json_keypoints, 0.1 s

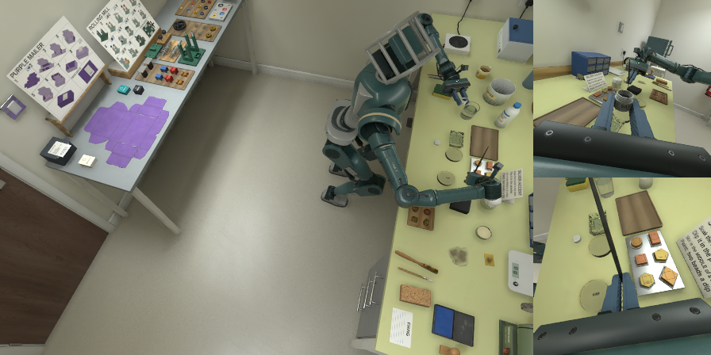R 501 -248 896, 0 72 -69, 100 0 0, 4. L 401 85 975, 43 -90 -6, -90 -43 0, 24. Base. Camera -57 -1132 2184, -22 42 -88, 94 32 -8
{"right": {"points": [501.0, -334.0, 979.4, 489.0, -247.7, 896.0, 513.5, -247.7, 896.1]}, "left": {"points": [349.7, 193.5, 982.3, 381.2, 75.8, 975.3, 421.3, 94.9, 975.3]}, "base": [0.0, 0.0, 0.000]}

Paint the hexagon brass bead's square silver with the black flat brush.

{"right": {"points": [534.6, -334.3, 976.2, 524.9, -248.6, 892.1, 544.9, -248.7, 892.1]}, "left": {"points": [349.5, 193.4, 982.1, 391.9, 80.9, 975.2, 410.1, 89.6, 975.2]}, "base": [0.1, 0.2, 0.000]}
